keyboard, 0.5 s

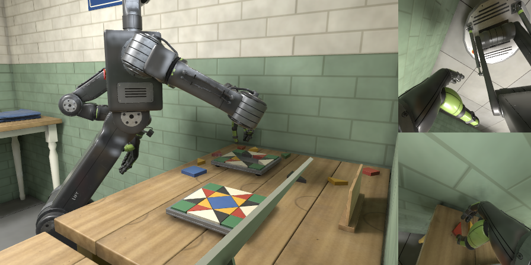R 179 272 1150, 1 100 0, 80 0 59, 39, tips 15 20 124, 23 73 125, 6 74 125, -10 40 66, -21 39 60. L -353 380 1166, -77 46 -43, -29 -87 -41, 96, tips 15 12 123, 21 -106 124, 4 -106 125, -13 -107 122, -28 -104 102. Base. Camera 1135, 0 21 98, 100 0 0

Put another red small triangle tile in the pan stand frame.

R> f20 s2 x1
